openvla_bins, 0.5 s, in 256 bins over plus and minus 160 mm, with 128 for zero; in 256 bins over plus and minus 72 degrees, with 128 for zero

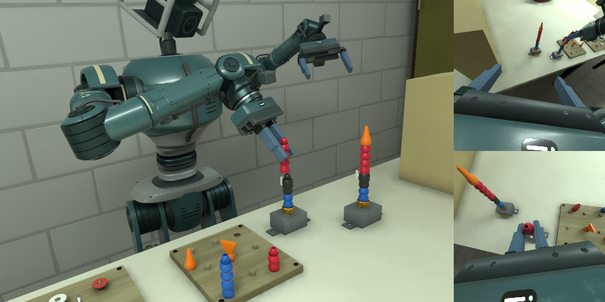R 117 4 719, 56 81 -17, -61 26 -75, 18. L 291 -230 1013, 11 77 -63, -99 16 2, 110. Base. Camera 1388, -7 -95 -29

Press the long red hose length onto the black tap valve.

133 143 129 128 128 128 0 128 128 128 128 128 128 255 128 128 128
